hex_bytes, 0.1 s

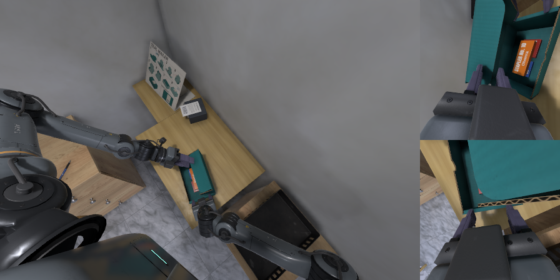R -37 859 36, -15 90 41, 94 0 33, 70. L -96 764 199, 82 57 -9, -57 79 -22, 34. Base. Head 35 68. Camera 941, 0 93 38, 100 0 0

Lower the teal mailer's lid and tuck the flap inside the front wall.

8008008008008008004038118EC7D57077FE79A9BA800800800800800
